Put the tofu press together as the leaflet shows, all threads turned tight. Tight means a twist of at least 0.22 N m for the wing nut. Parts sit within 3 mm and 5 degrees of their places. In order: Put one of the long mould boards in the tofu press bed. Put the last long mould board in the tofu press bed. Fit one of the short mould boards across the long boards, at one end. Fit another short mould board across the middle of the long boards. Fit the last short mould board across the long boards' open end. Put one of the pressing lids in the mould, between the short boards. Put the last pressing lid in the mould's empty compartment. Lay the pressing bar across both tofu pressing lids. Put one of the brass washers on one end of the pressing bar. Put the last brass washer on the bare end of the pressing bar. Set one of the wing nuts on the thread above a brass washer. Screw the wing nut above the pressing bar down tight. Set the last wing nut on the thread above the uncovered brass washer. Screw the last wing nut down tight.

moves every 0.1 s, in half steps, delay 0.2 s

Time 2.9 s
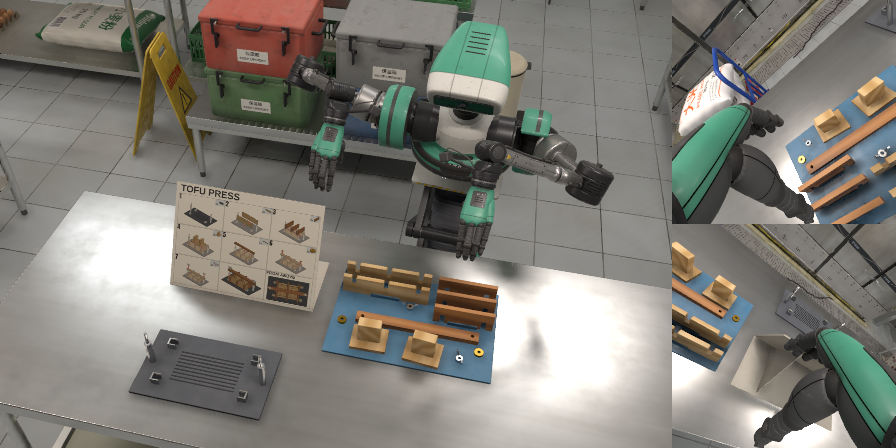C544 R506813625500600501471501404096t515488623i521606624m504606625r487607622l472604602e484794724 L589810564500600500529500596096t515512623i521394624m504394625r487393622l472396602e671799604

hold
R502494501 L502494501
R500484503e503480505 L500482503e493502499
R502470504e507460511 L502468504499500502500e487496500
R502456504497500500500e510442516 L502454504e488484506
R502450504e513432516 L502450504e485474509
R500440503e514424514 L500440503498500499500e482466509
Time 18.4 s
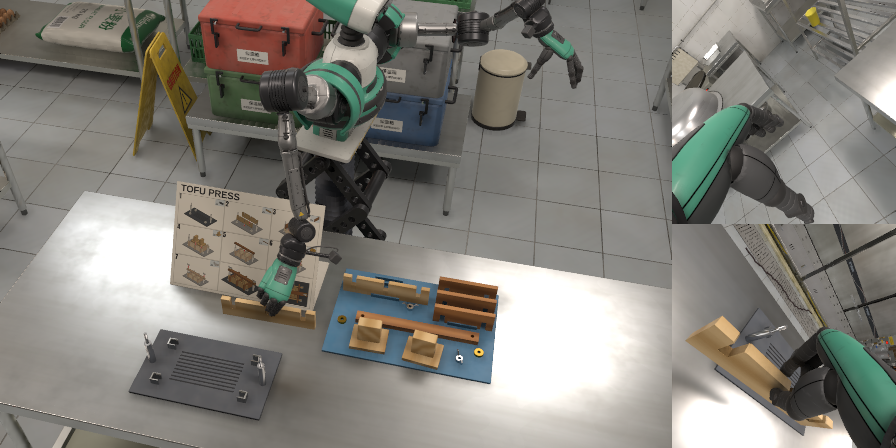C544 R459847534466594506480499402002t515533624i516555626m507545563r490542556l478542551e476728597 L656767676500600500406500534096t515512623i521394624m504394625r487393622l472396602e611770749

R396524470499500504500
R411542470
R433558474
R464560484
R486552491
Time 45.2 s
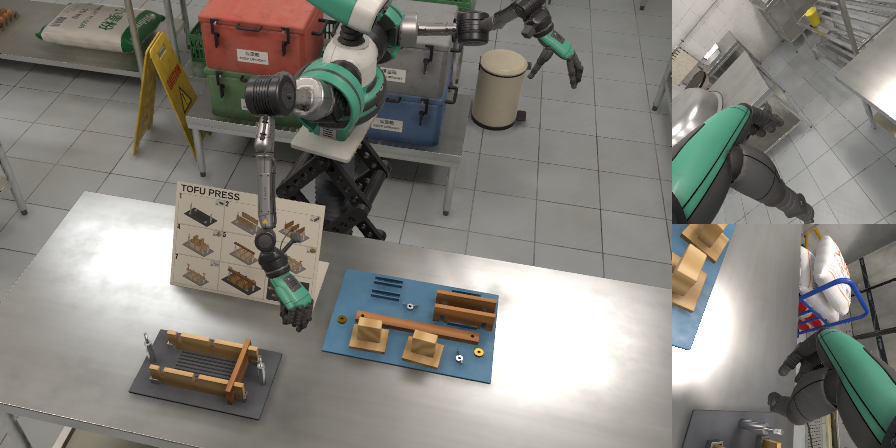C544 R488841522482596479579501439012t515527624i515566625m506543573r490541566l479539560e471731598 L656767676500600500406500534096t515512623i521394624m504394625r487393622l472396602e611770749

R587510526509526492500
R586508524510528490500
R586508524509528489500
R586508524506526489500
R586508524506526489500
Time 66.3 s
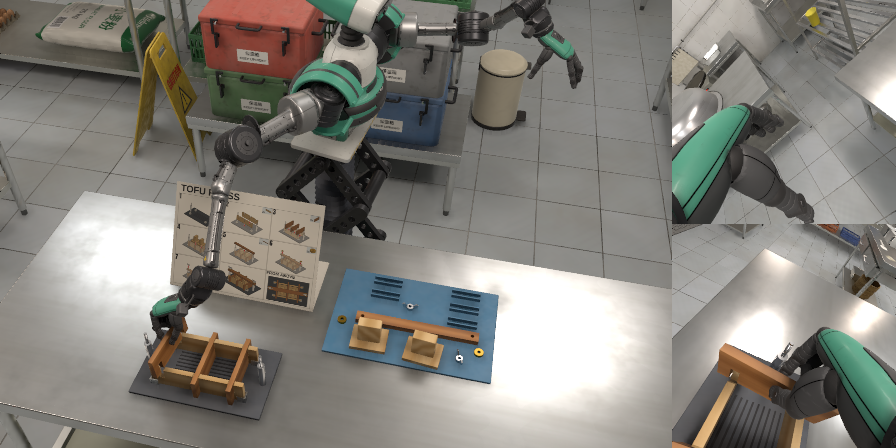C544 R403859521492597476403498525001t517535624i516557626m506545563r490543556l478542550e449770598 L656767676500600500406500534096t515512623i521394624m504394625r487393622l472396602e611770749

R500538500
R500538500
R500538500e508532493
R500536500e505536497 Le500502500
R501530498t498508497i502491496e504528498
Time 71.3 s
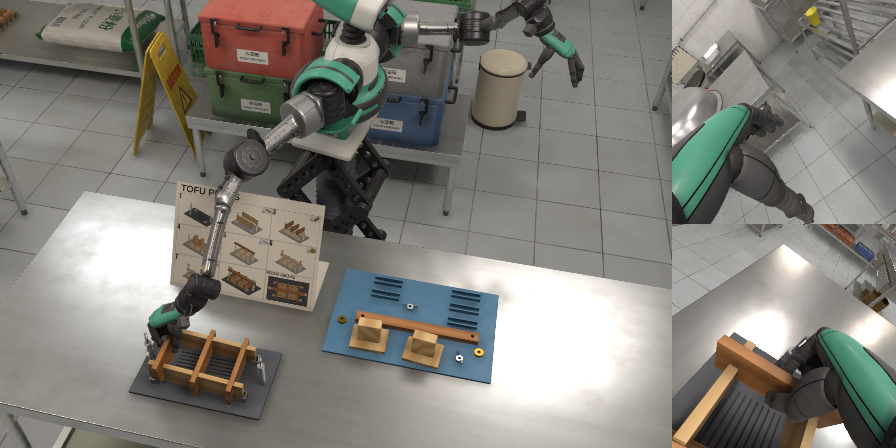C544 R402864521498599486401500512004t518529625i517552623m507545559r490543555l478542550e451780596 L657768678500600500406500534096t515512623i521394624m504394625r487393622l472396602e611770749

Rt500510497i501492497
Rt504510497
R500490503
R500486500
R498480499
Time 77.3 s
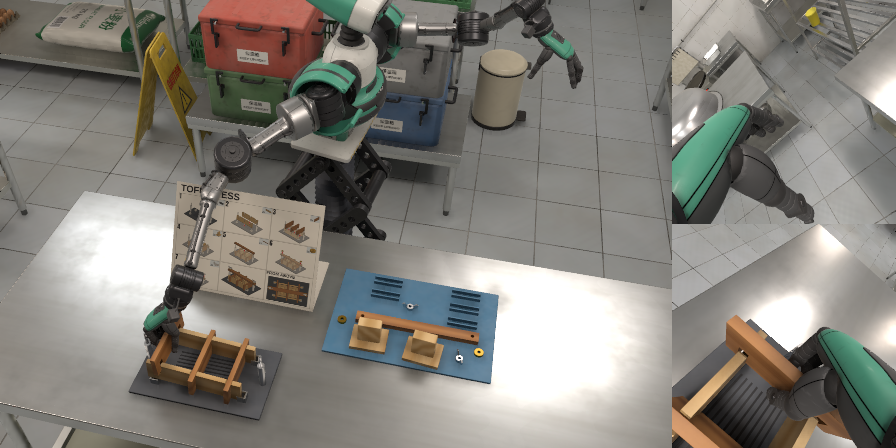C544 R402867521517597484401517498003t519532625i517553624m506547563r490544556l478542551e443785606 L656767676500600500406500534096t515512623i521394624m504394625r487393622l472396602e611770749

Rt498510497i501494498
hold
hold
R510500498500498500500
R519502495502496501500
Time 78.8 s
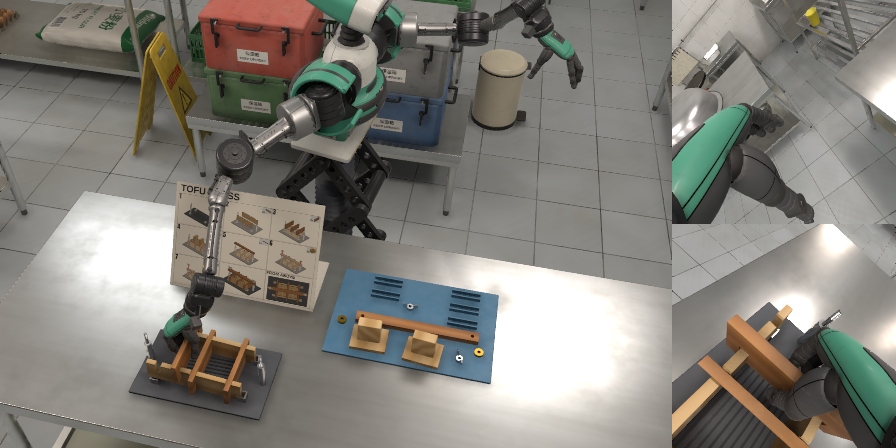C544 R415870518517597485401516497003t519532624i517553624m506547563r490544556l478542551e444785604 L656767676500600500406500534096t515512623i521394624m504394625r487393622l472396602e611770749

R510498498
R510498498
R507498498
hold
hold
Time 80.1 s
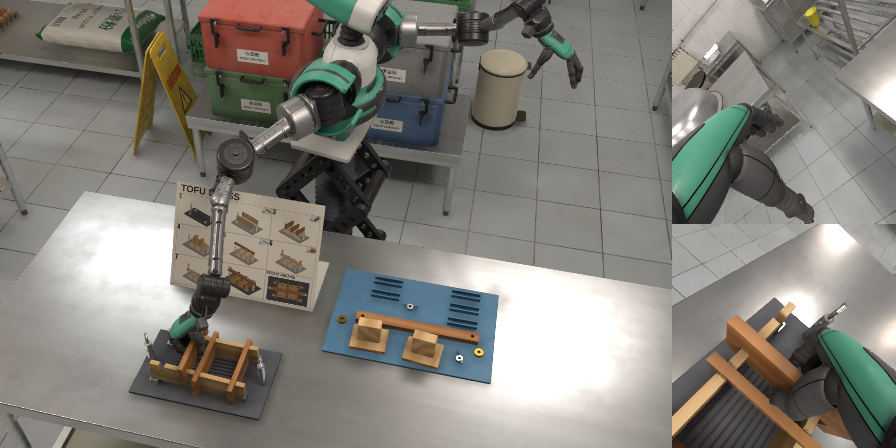C544 R418870517517597484402517496002t519532624i517553624m506547563r490544556l478542551e445785604 L656767677500600500406500534096t515512623i521394624m504394625r487393622l472396602e611770749

R504500498t497509497i501493497
hold
R505500497
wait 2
R506500499
R506500499497500500500t498507498i501492497
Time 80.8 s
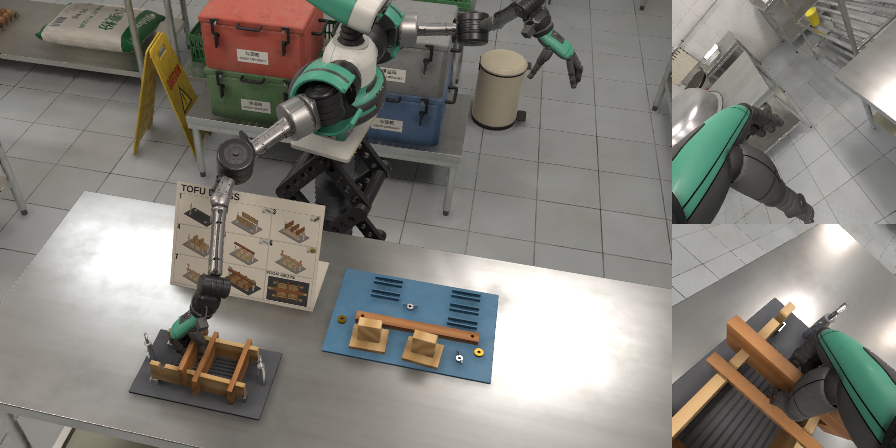C544 R418870517517597484402517497002t519533624i517553624m506547562r490544556l478542551e445785604 L656767676500600500406500534096t515512623i521394624m504394625r487393622l472396602e611770749

hold
R506500499500500500500
hold
hold
R497502500501498498500
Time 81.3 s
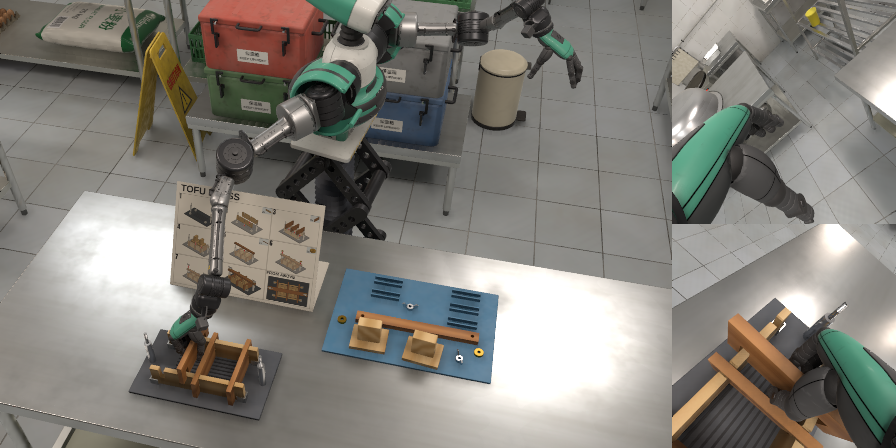C544 R418870517517597483401517497002t519533624i517553624m506547562r490544556l478542551e445785604 L656767677500600500406500534096t515512623i521394624m504394625r487393622l472396602e611770749

R489506501501496496500
R482512503
R481512505501498498500
R481512505
R481512505
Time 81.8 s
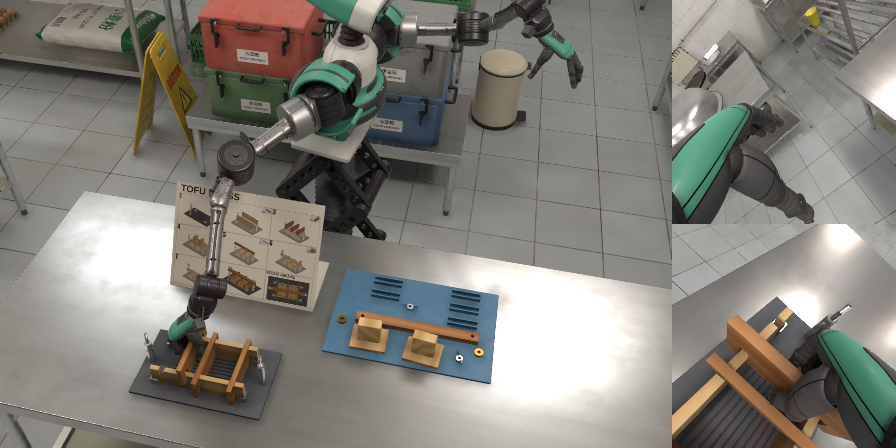C544 R416872518520597484402519495003t519532624i517553624m506547562r490544556l478542551e445787604 L656767677500600500406500534096t515512623i521394624m504394625r487393622l472396602e611770749

R481512505
R482510503t499507498i501495498
R489506501t499502499i500498499m500499500
R496502502t500499500i500501500m500500501
Rt500499500i500501500m500501500
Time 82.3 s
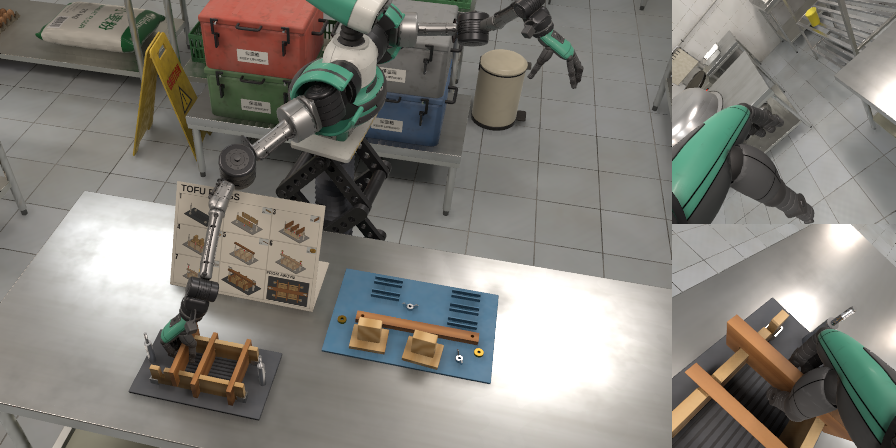C544 R411875519520597485402519495003t519532624i517553624m506546563r490544556l478542551e446789604 L656767676500600500406500534096t515512623i521394624m504394625r487393622l472396602e611770749

Rt500499500i500502500m500501500
Rt500498500i500502500m500500499
Rt499494500i499509500m500498502r500499502l500499501
Rt497493500i498512501m500499503r500498504l501499504
Rt497496500i499510501m500498505r500498506l500499503
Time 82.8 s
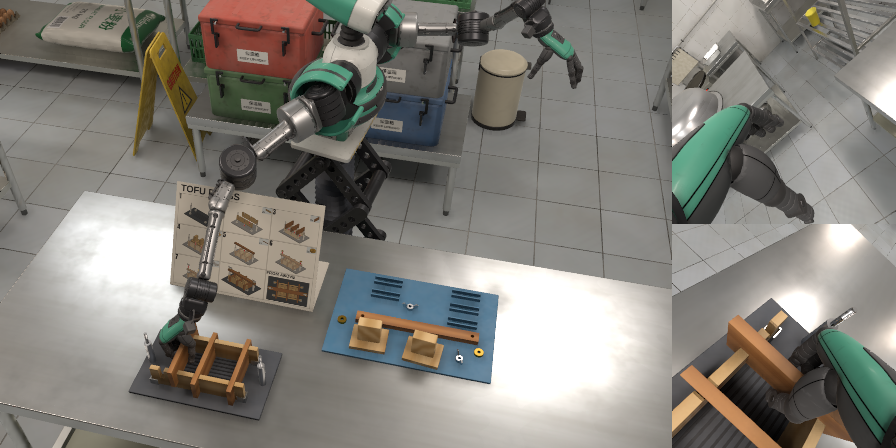C544 R411875519520597485402519495009t519528624i516558624m506547563r490543557l478541551e446789604 L656767676500600500406500534096t515512623i521394624m504394625r487393622l472396602e611770749

Rt497500500m500498508r500499504l501499505
R500496500l500500503
R500480500m500500502r500500502l500500503
R500462500m500500502r500500502l500500502
R502454501499500502500r500500502
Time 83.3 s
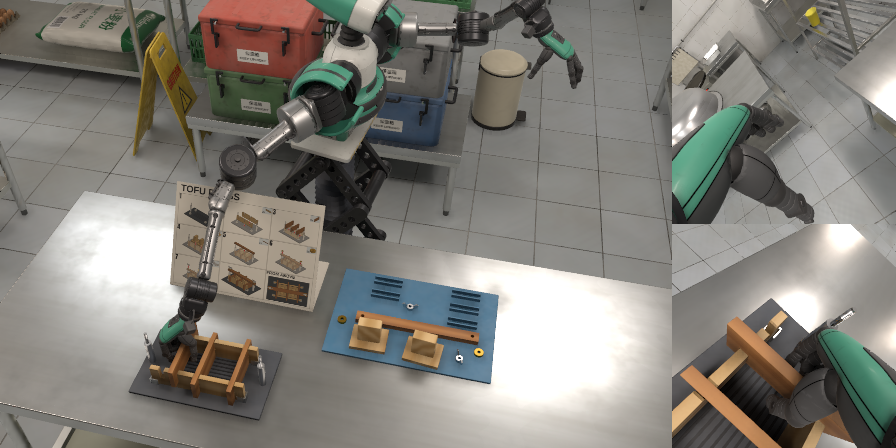C544 R411875519520597485402519495016t515525624i515568625m506544572r490541563l478540557e445788604 L656767676500600500406500534096t515512623i521394624m504394625r487393622l472396602e611770749

R502458501499504504500l501500501
R502472501498510509500m500500501r500499501
R504482501496516512500l501499501
R504490501493520515500r500499501
R504490501495520516500
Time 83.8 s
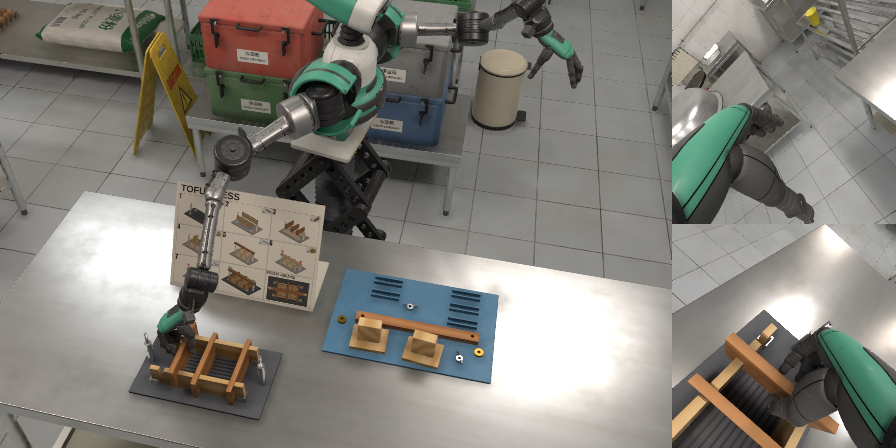C544 R411865519515597483401515499016t515525624i515568625m507544573r490541565l479540559e443782606 L656767677500600500406500534096t515512623i521394624m504394625r487393622l472396602e611770749

R504490501495520516500
R504490501496520515500
R504492501497518513500
R503492500497512510500
R501496498498506506500
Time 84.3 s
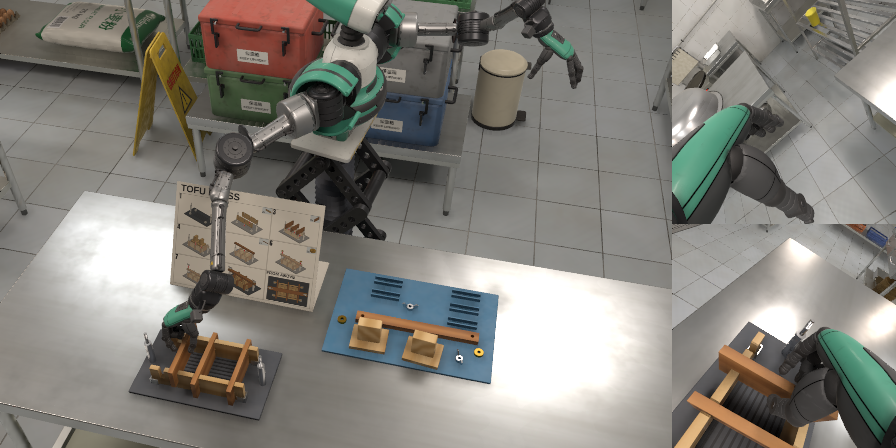C544 R412863519497597476402501518016t515525624i515568625m507544574r490540566l479539559e445780603 L656767676500600500406500534096t515512623i521394624m504394625r487393622l472396602e611770749

R500498500
hold
hold
R502504501t500503500i500498500
R502510501t500505500i500496500
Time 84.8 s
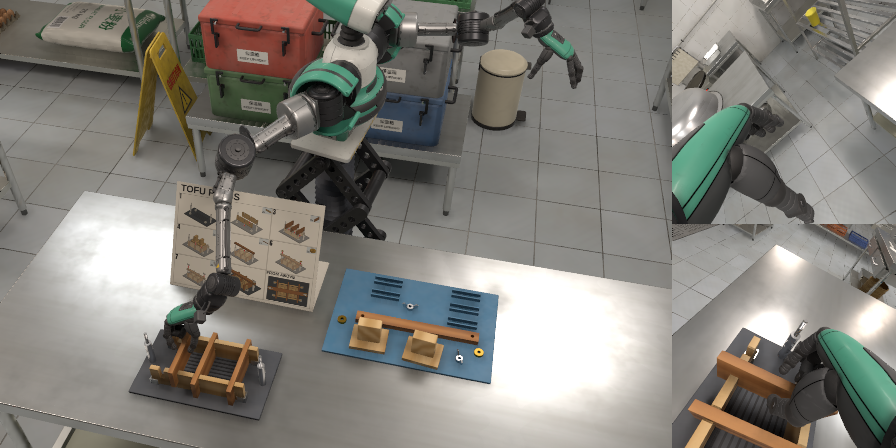C544 R412862519493597476402498520016t515525624i515568625m507544574r490540566l479539559e445780602 L656767676500600500406500534096t515512623i521394624m504394625r487393622l472396602e611770749

hold
R500504500t500504500i500496500
Rt500504500i500496500
Rt500504500i500496500
Rt499504500i500496500
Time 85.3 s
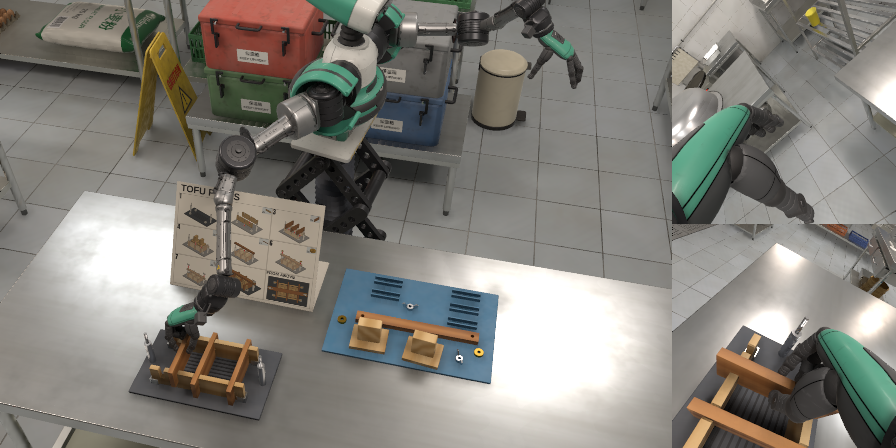C544 R412864519493597476402498520006t515532624i516562625m507544574r490540566l479539559e446781602 L656767676500600500406500534096t515512623i521394624m504394625r487393622l472396602e611770749

Rt499504500i500495500
Rt500504500i501495500
Rt500501499i500498499
Rt501506498i501495498m500500499r500500499l500500499
R497498500501502498500t501510497i501491497m500500497r500500497l500500497
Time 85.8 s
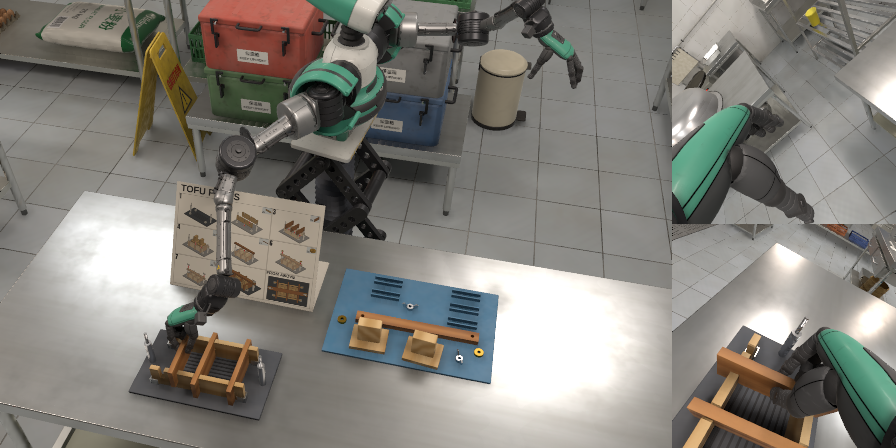C544 R412864519493597476402498520002t515534625i516558626m507544574r490540566l479539559e445781602 L656767676500600500406500534096t515512623i521394624m504394625r487393622l472396602e611770749

R494494501501504498500t501510497l501500497
R487492503t501510497i502491497m500500497r500500497
R479494506m500500497r500500497l501501497
R474498507i502490497m500500497
R474498507m500500497r500500497l500500498
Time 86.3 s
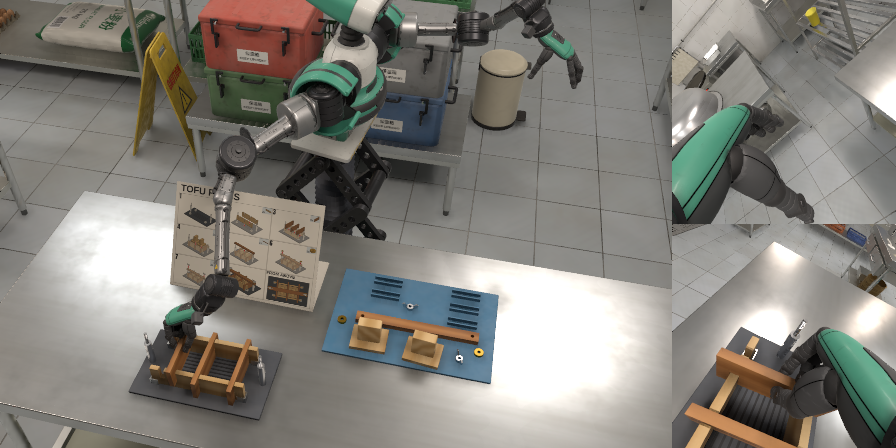C544 R409863520494597476402499522000t515535624i517558625m507544569r490540561l479540555e445781602 L656767676500600500406500534096t515512623i521394624m504394625r487393622l472396602e611770749

R475498505m500500497r500501497l500500498
R475498505
R485500503m500500497r500501498l500501498
hold
hold
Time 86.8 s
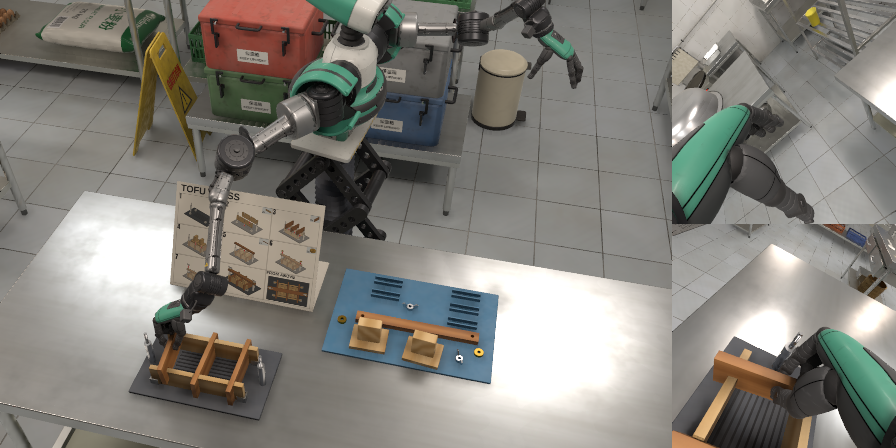C544 R404863521494597476402499522000t515536624i517558626m507544565r490541558l479540552e445781603 L656767676500600500406500534096t515512623i521394624m504394625r487393622l472396602e611770749

R499498502t502510497m500501498r499501499l500501499
hold
R499498502500502503500
R499498502499504504500r500501499
R502498501501504506500
R502498501502504507500
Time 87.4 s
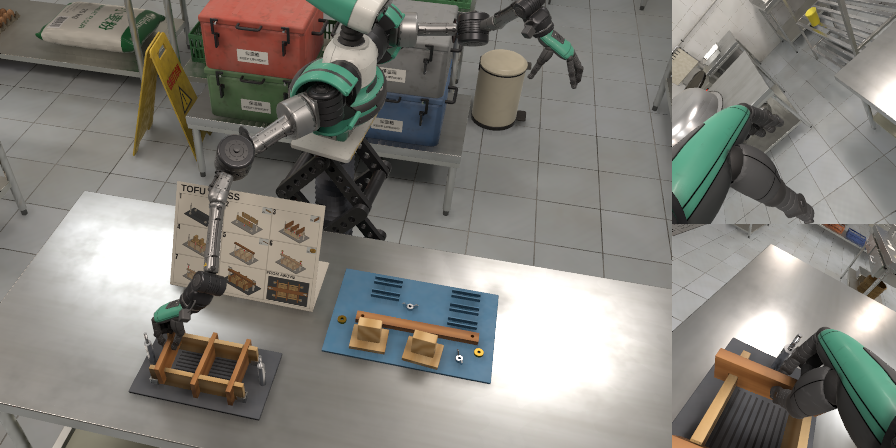C544 R404863521492597476403498523001t515536624i517558626m507545562r490542556l478541551e445781603 L656767676500600500406500534096t515512623i521394624m504394625r487393622l472396602e611770749

R502498501502504507500
R500498500499504507500
R499498502501502506500
hold
hold
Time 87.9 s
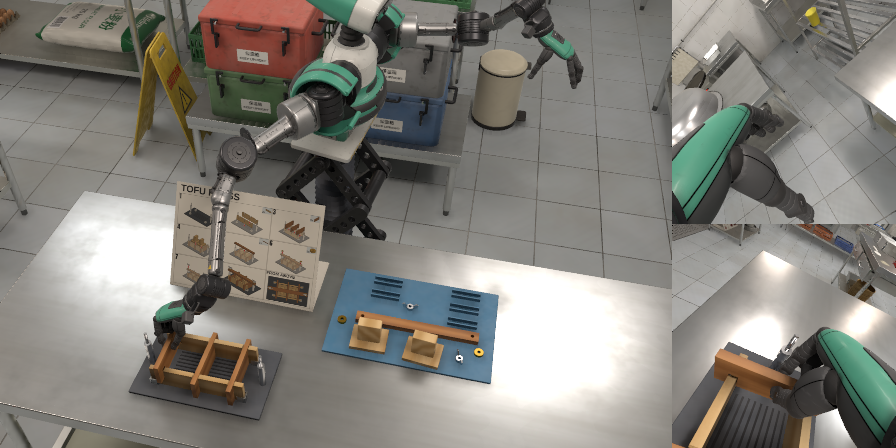C544 R404862521486596477404492526001t515536624i517558626m507545562r490543556l478541551e446781601 L656767676500600500406500534096t515512623i521394624m504394625r487393622l472396602e611770749

hold
R503502500500502500500
R503504500501504498500
R501508498
R501510498
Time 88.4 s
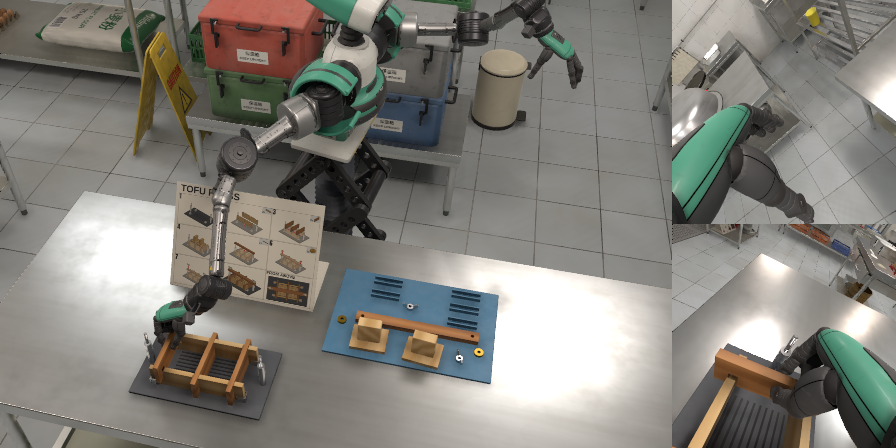C544 R404863521485596478404492527001t515536624i517558626m507545562r490543556l478541551e447782601 L656767676500600500406500534096t515512623i521394624m504394625r487393622l472396602e611770749

R500512500
R500510500
R500506500
hold
hold
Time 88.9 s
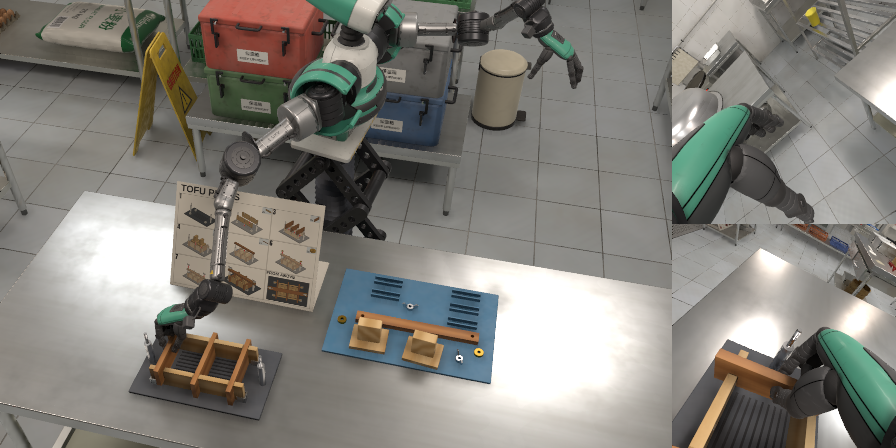C544 R404866521486597479404492527001t515536624i517558626m507545562r490543556l478541551e448783600 L656767676500600500406500534096t515512623i521394624m504394625r487393622l472396602e611770749

hold
R500510500
R500520500
R500524500
R499522502
R499514502
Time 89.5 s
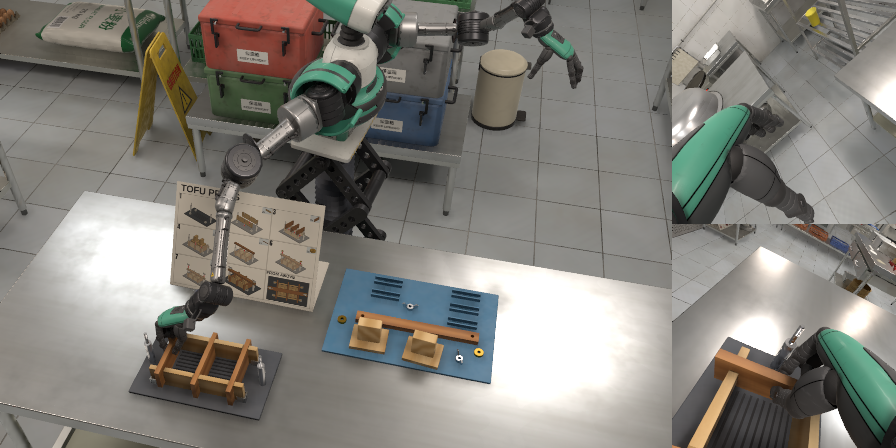C544 R404869521486597478404492527001t515536624i517558626m507545562r490543556l478541551e450786599 L656767676500600500406500534096t515512623i521394624m504394625r487393622l472396602e611770749

R500504500
hold
hold
Rt502507498i501493497e497508507
R500496500t501502499i500497499
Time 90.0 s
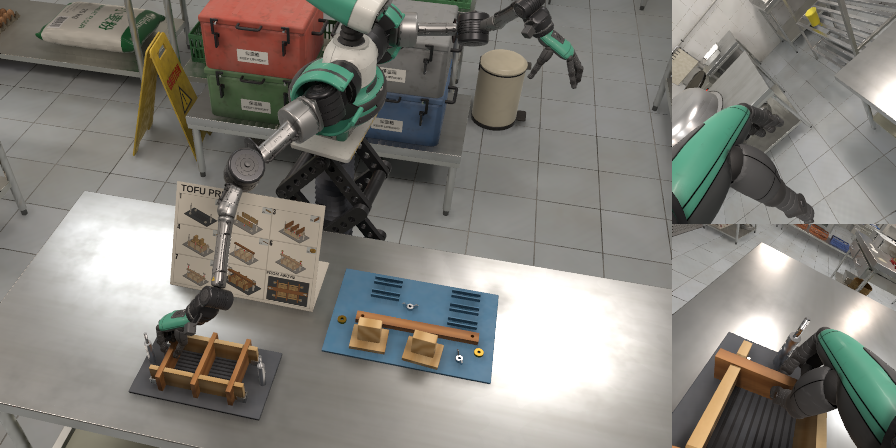C544 R404871521486597478404492527001t515536624i517558626m507545562r490543556l478541551e451787598 L656767676500600500406500534096t515512623i521394624m504394625r487393622l472396602e611770749

Rt500499500i500501500
R500492500t500499500i500501500e495504509
R502476501t500499500i500502500e487492513
R504456501498498499500i500500499
R523446506500490500500t500497500i500503500
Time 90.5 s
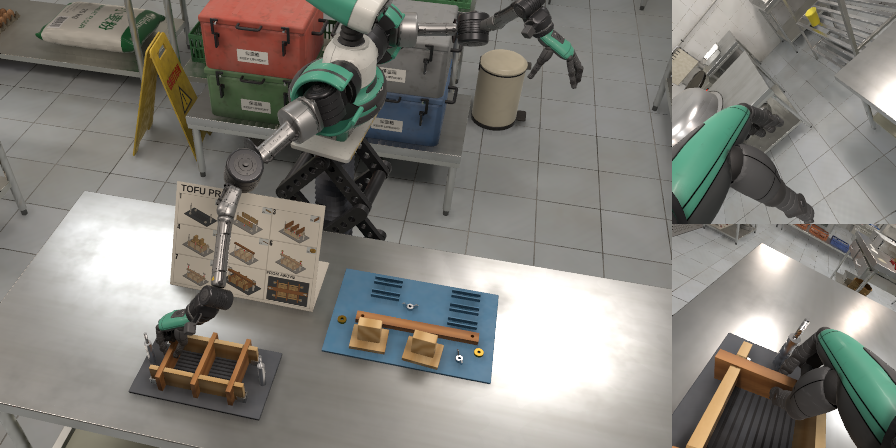C544 R404870521486597479404492527004t515534624i517560626m507545562r490543556l478541551e449788600 L656767676500600500406500534096t515512623i521394624m504394625r487393622l472396602e611770749

R551448510500480500500i499503500m500500502r500499502l500499501
R576460515500470500500t500494500i499506500m500499507r500497503l501498505
R588472515498466499500t500497500i499503500m500499508r500498506l500499504
R596484515500464497500t500496500i499504500m500500505l500499503
R596490515500462497500m499501503l500500502
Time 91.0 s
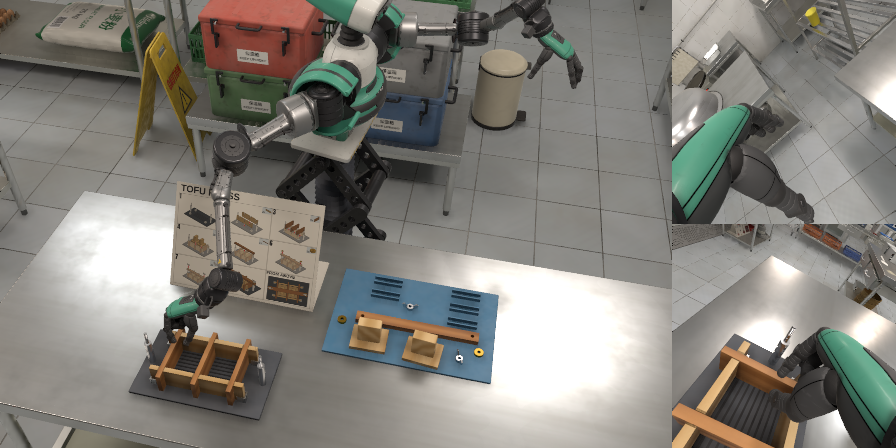C544 R418858523490597476401492509011t515528624i516565625m507544568r490540560l478540554e440777609 L656767677500600500406500534096t515512623i521394624m504394625r487393622l472396602e611770749

R594492514500462497500t500497500i500502500m499500502r500500502
R593492516500464497500t500497500i500502500m500500502r500500502l501500502
R594494517501464498500t500498500m500500502r500500502
R594494517501464498500t500498500i500502500m500500502r500500502l500500502
R594494514501462498500r500500502l500500502
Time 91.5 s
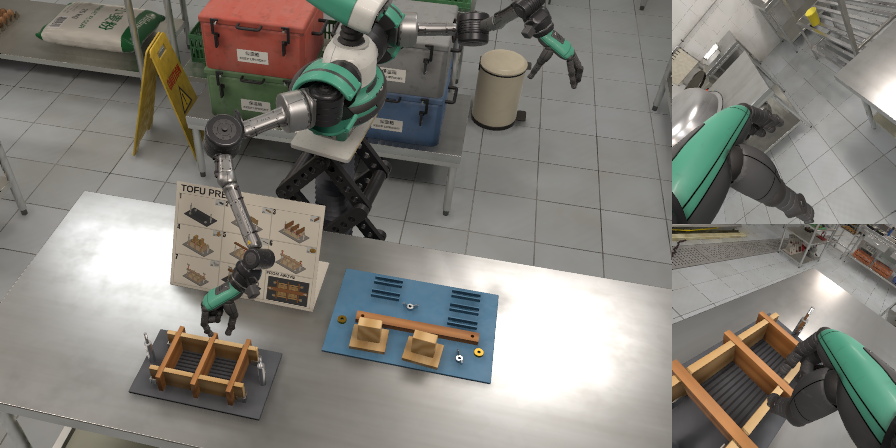C544 R440856527499597475402494480016t515525624i515569625m506544572r490540564l478539557e436772614 L656767676500600501406500534096t515512623i521394624m504394625r487393622l472396602e611770749

R594496514501462496500t500498500i500501500m500499501
R594496514501464498500e500498500
R594496514501464498500i500501500
R594496514501464498500t500499500
R594494514501462498500t500498500i499502500
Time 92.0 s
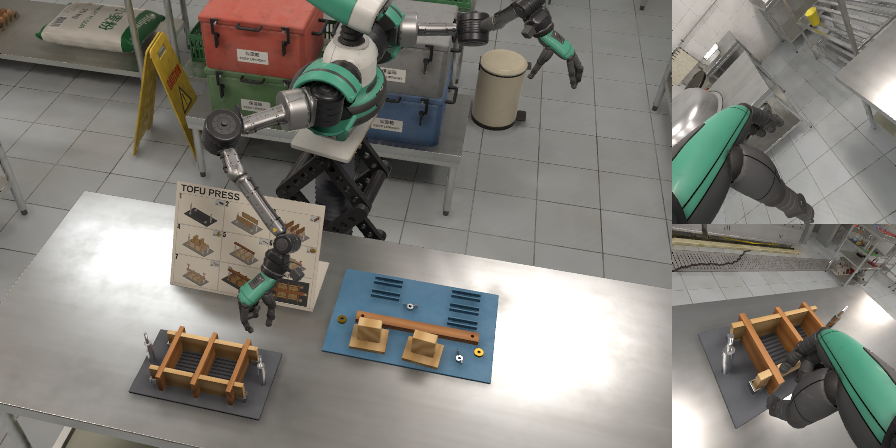C544 R467855531509597478415496447019t515523624i515571626m506543574r490540566l478539559e437770614 L656767677500600500406500534096t515512623i521394624m504394625r487393622l472396602e611770749

R594494514501464498500
R594494514501464498500i500502500
R594496514503464497500
R594496514503462497500t500498500i500502500e515506479
R594496514501462498500i500501500e516508477
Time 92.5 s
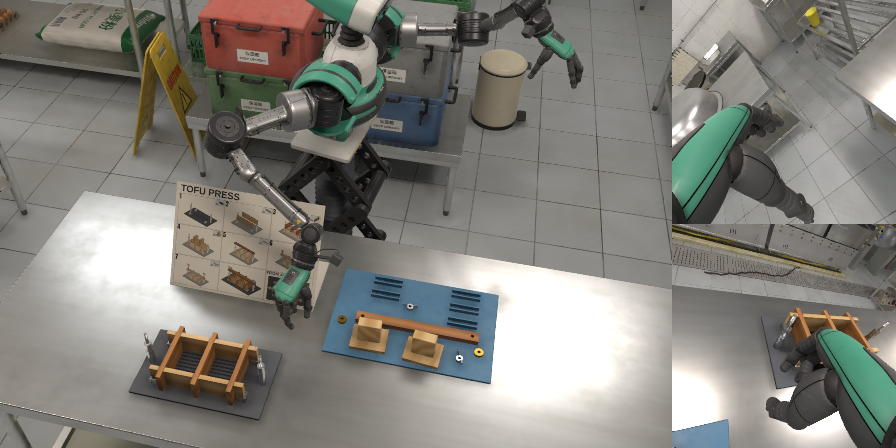C544 R489854534516597483434497425022t515521624i515573626m506543574r490540566l478539559e440769609 L656767676500600500406500534096t515512623i521394624m504394625r487393622l472396602e611770749

R596498515501464498500i500501500
R594502514501464498500i500501500
R594504514501464498500t501498500
R590508513501466498500i500501500
R581514511501470498500t500499500
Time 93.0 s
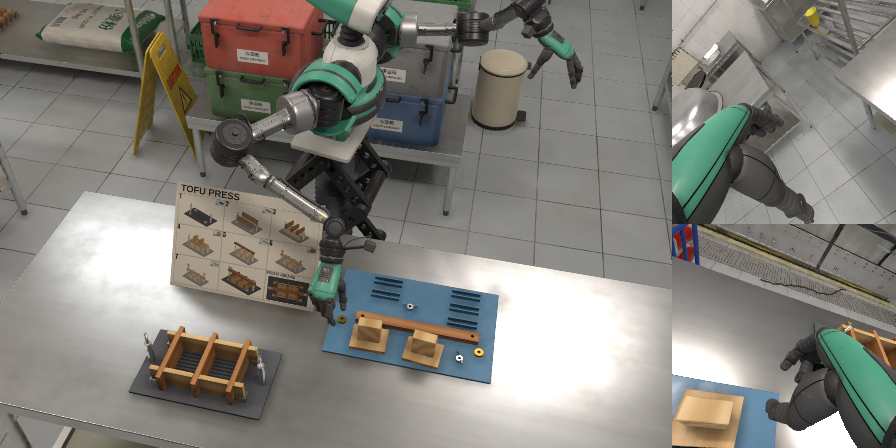C544 R513854538522597491462500408025t515519624i515575626m506543574r490540566l478539559e446770601 L656767676500600500406500534096t515512623i521394624m504394625r487393622l472396602e611770749

R556524507501478498500
R533530504501486498500
R513520503
R504508501
hold
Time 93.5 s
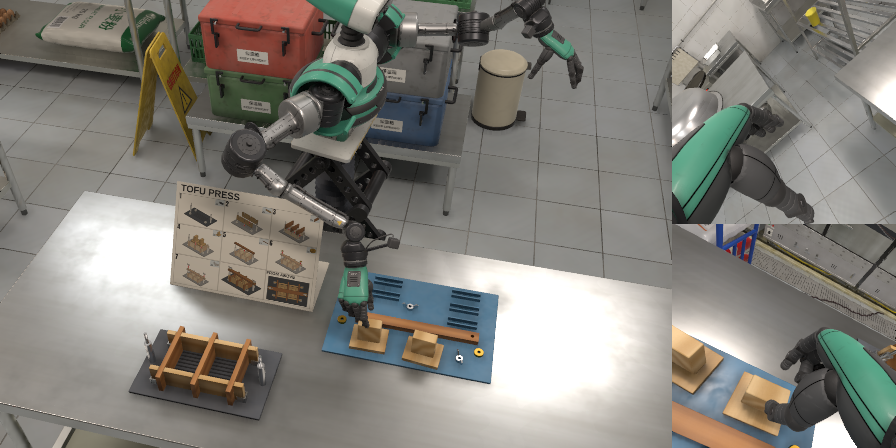C544 R529860540524597497481501402026t515518624i515575626m506543574r490540566l478539559e453772594 L656767676500600500406500534096t515512623i521394624m504394625r487393622l472396602e611770749

hold
R499510502
R497524503
R497532503499500502500e509510492
R497530500t500503500i500497500 L500500500
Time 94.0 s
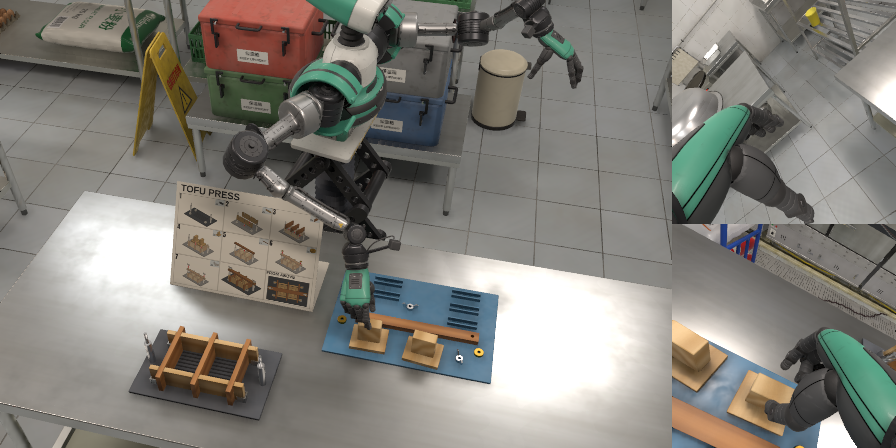C544 R529862541524597497481501402026t515518624i515575626m506543574r490540566l478539559e454772593 L656767677500600500406500534096t515512623i521394624m504394625r487393622l472396602e611770749

R500526500t500505500i500495500
R500524500i500494500
R500514500t500504500i500494500
R500506500t500503500i500494500
Rt500503500i500494500
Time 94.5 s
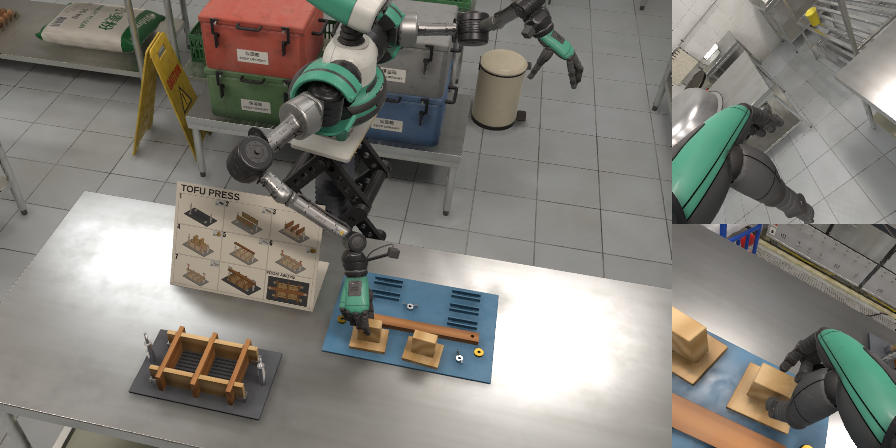C544 R529869541523597496481501402019t515522624i515570626m506543574r490540566l478539559e457774591 L656767676500600500406500534096t515512623i521394624m504394625r487393622l472396602e611770749

Rt500503500i500494500
Rt500501500i500499499
Rt500504499i500494498
Rt500509498i501490497m500500497r500500497l501500498
Rt501513497i502487496
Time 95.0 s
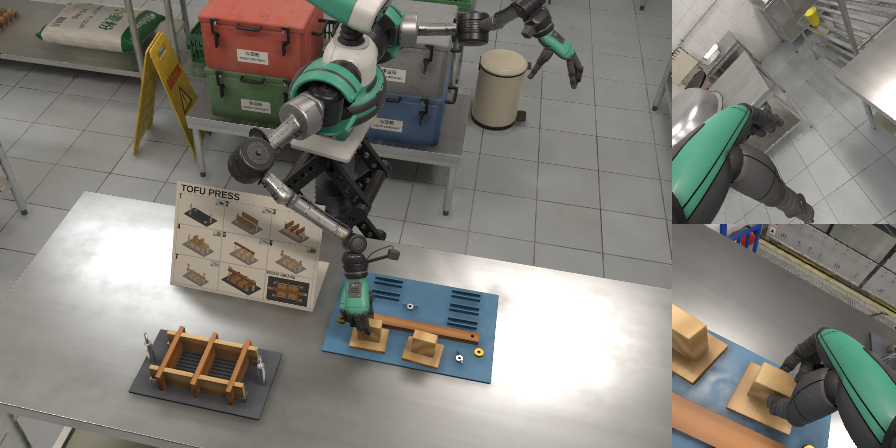C544 R529869541523597496481501402014t515525624i515564625m506543574r490540566l478539559e457774591 L656767676500600500406500534096t515512623i521394624m504394625r487393622l472396602e611770749

Rm500500497r500500497l501501497
Rt501513497m500500497r500500497
R500496500m500500497r500500497l500500498
R497478500m500500497r500500497l500500498
R490458500500502500500
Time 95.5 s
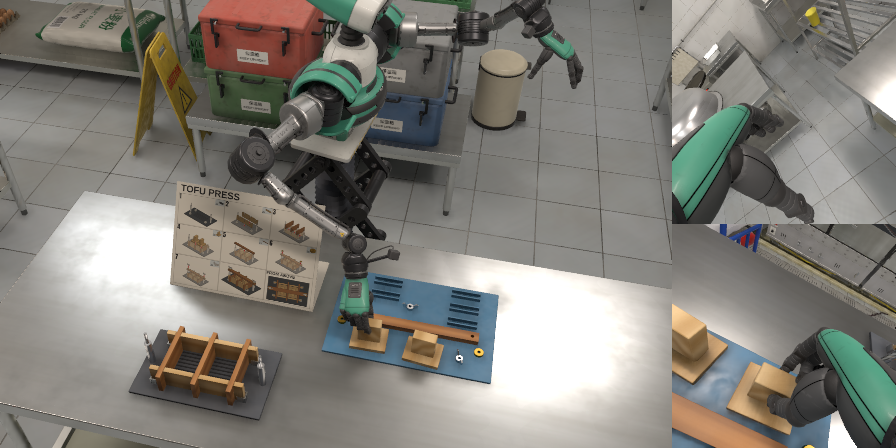C544 R529869541523597496481501402013t515525624i516563625m506543569r490540561l479540556e457774591 L656767676500600500406500534096t515512623i521394624m504394625r487393622l472396602e611770749

R470442496500512500500m500500497r500501497l500501498
R445438492500522497500
R422444488500530497500m500500497r500501498l500501498
R410458487498534499500e455494549
R407470484498536499500e459494547
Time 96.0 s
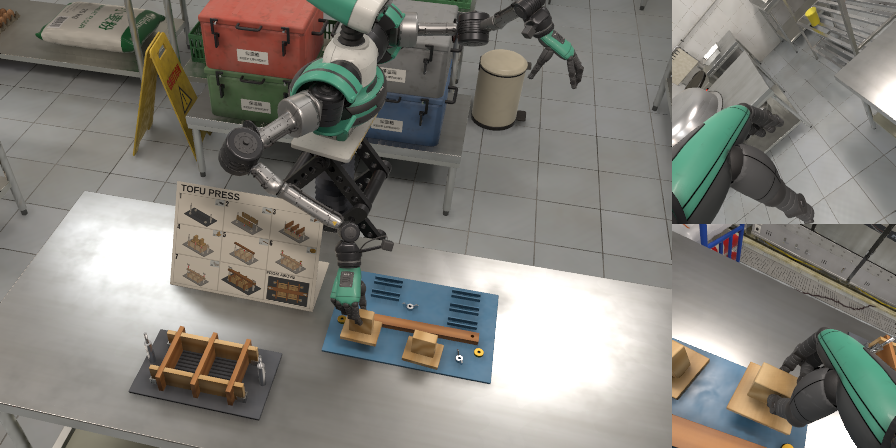C544 R516855539524597492465501406013t515525624i516563625m507544564r490541557l478541552e447770600 L656767676500600500406500534096t515512623i521394624m504394625r487393622l472396602e611770749

R409478483498538499500m500501499r500501499l500501499e466498542
R406482483498538499500
R406484483498538499500
R406486483498538499500m500501499r499501499
R406488483498538499500
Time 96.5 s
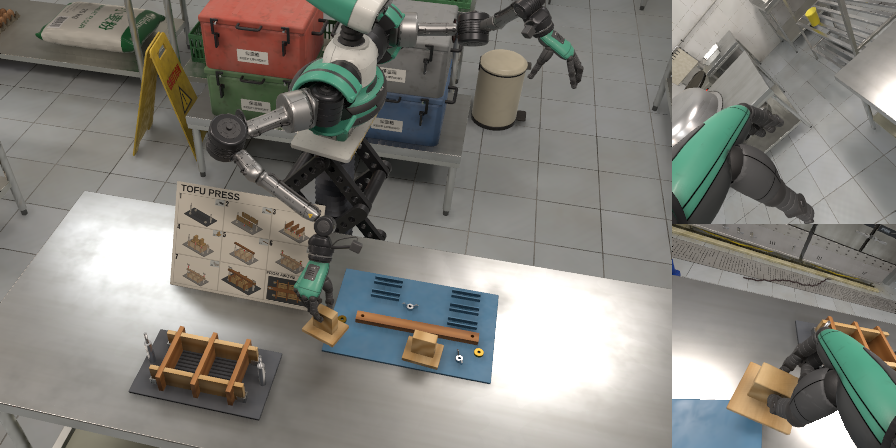C544 R493850534521596483436500423014t515525624i516563625m507545563r490542556l478542551e439769610 L656767676500600500406500534096t515512623i521394624m504394625r487393622l472396602e611770749

R406490483498538499500
R407490484498538499500
R407490484498538499500e489506520
R407490484497538500500e491508518
R409490483497538500500
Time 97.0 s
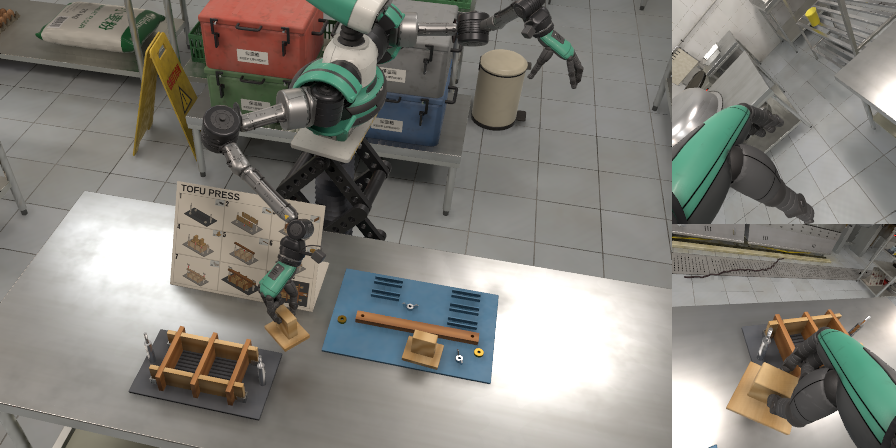C544 R471847530516596476416500445014t515525624i516563625m507545562r490543556l478542551e435769617 L656767676500600500406500534096t515512623i521394624m504394625r487393622l472396602e611770749

R409490483497538500500
R409488483497538500500
R407490484497538500500
R409492483497538500500
R409494483497538500500
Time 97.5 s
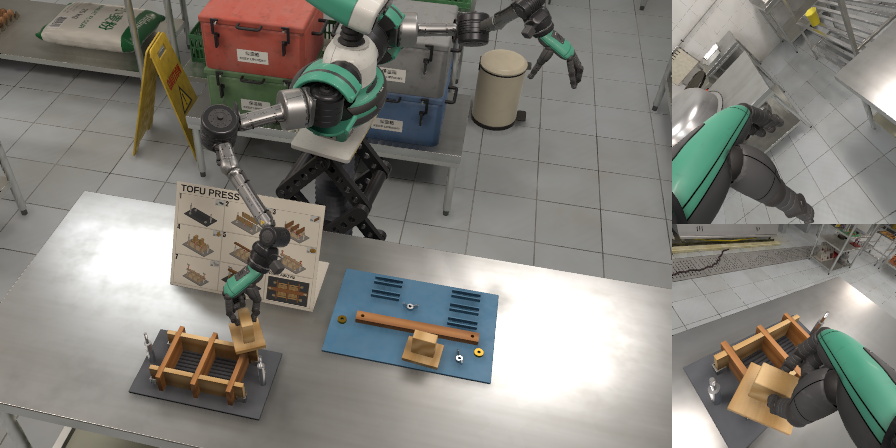C544 R444845525505595469402499479014t515525624i516563625m507545562r490543556l478542551e434770618 L656767676500600500406500534096t515512623i521394624m504394625r487393622l472396602e611770749

R409496483497536500500
R409498483499536502500
R413504484499536502500
R423510484497534500500
R445520489497524500500
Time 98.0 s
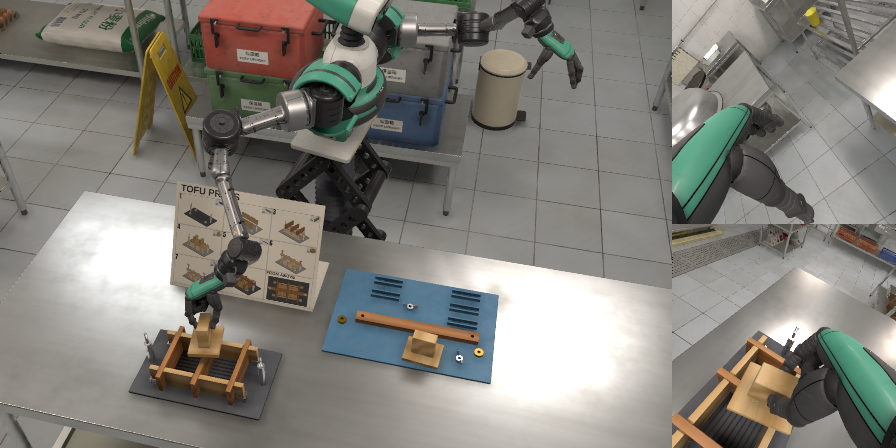C544 R423844521496594467400498508014t515525624i516563625m507545562r490543556l478542551e436772614 L656767676500600500406500534096t515512623i521394624m504394625r487393622l472396602e611770749

R467528494499514502500
R487520497
R494506501500502500500
hold
R502498501
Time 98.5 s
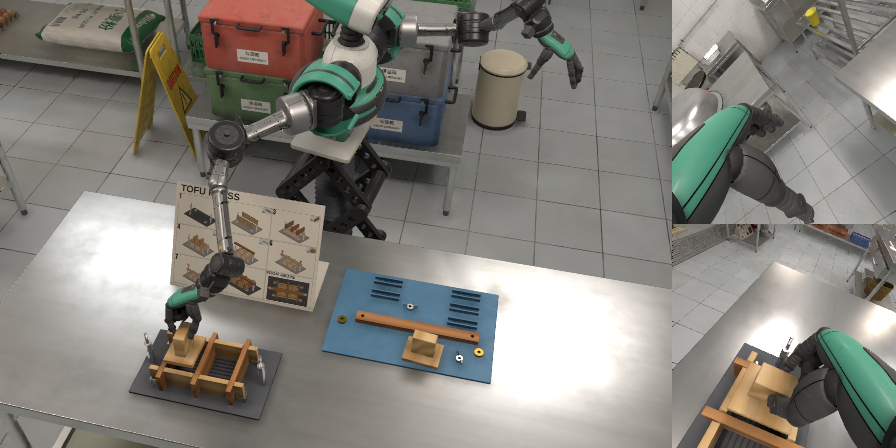C544 R414849519491594467402498521014t515525624i516563625m507545562r490543556l478542551e439776610 L656767676500600500406500534096t515512623i521394624m504394625r487393622l472396602e611770749

hold
Rt502514497i501489497r500501500
hold
hold
R502500501
hold
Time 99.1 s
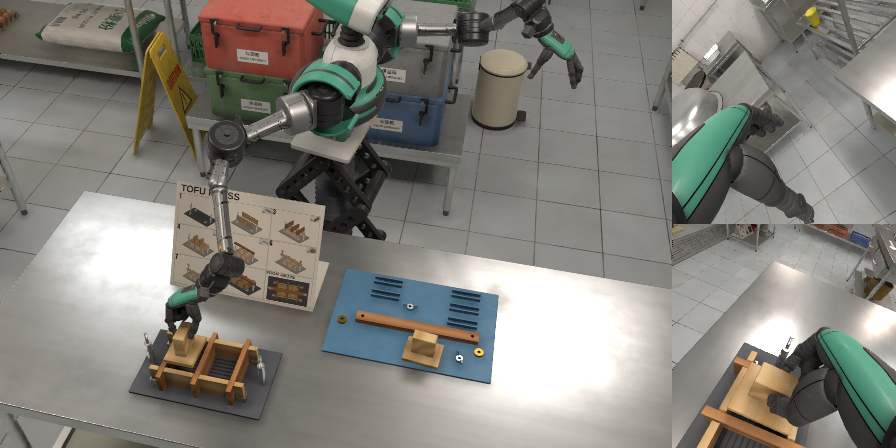C544 R414849519492594467402498521013t515526624i515564625m507545562r490543556l478542551e439776610 L656767676500600500406500534096t515512623i521394624m504394625r487393622l472396602e611770749

hold
hold
R501504498499500502500
R501508496496498502500e500510500
R501512498e499512502
R500512503
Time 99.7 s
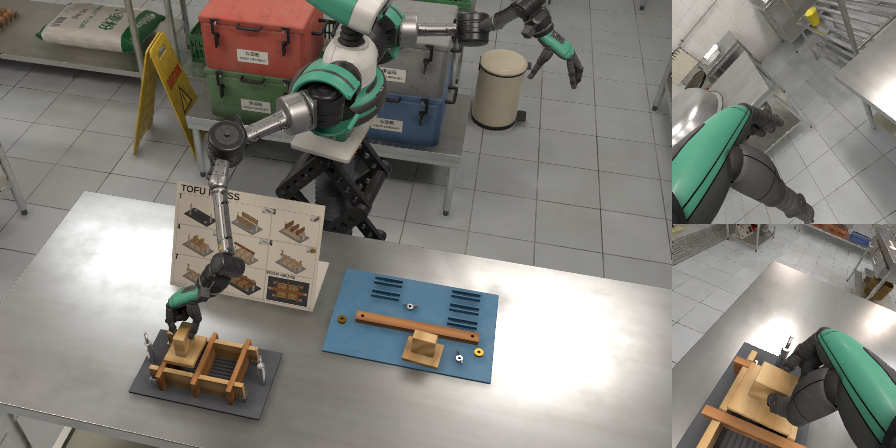C544 R415850519491594466402498520013t515526624i515564625m507545562r490543556l478542551e439776610 L656767676500600500406500534096t515512623i521394624m504394625r487393622l472396602e611770749

R502508507
R501506508
R500502503506500499500
R499504494511500499500
R499508489513500497500
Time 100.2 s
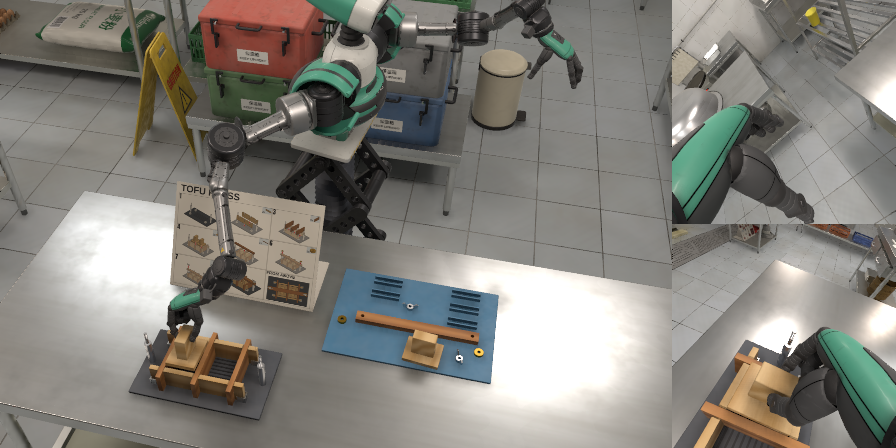C544 R415852520491593466402498520013t515526624i515564625m507545562r490543556l478542551e439778610 L656767676500600500406500534096t515512623i521394624m504394625r487393622l472396602e611770749

R498512490513500497500
R499520494
R500530497
R500540500
R501546498
